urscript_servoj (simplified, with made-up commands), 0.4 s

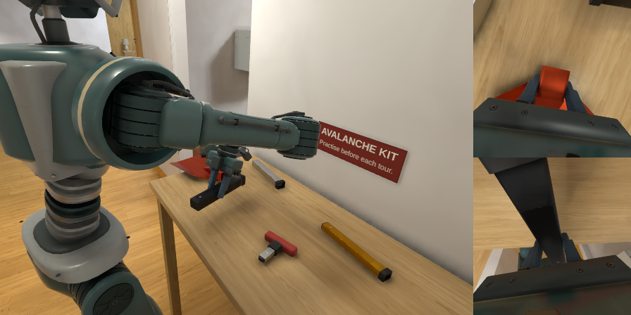R joints 76 30 -99 99 -82 85 -112, 345 -97 73, -41 0 -91, -1 -100 0, 37. L joints 55 20 -67 71 -107 75 124, 510 40 28, -5 -36 -93, -99 15 0, 47. Torso joints 485. Base. Camera -174 -610 542, 69 58 -43, 65 -76 2
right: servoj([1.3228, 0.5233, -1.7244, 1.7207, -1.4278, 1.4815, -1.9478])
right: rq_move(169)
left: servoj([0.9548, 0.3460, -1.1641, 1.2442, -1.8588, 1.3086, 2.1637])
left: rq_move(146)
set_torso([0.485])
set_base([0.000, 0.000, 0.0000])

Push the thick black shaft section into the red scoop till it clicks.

right: servoj([1.2793, 0.7079, -1.6550, 1.6979, -1.3924, 1.3135, -1.5736])
right: rq_move(255)
left: servoj([0.9537, 0.3487, -1.1661, 1.2518, -1.8663, 1.3040, 2.1692])
left: rq_move(170)
set_base([0.000, 0.000, -0.0001])
